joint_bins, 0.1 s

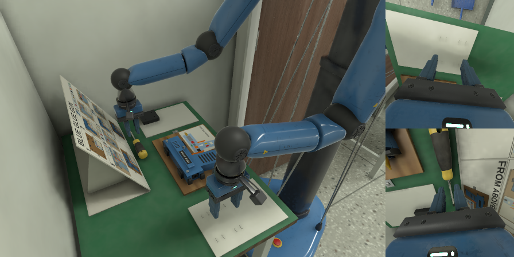R joints 3 31 52 0 -83 81, 608 -242 827, 0 0 -100, 99 11 0, 24. L joints 0 2 100 0 -102 -83, 446 215 863, 0 0 -100, 99 12 0, 56. Torso joints 753. Base. Camera 661 542 1432, -28 -73 -62, -93 37 -1

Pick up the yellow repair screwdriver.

128 128 129 128 128 128 65 128 128 128 128 128 128 152 128 128 128 128
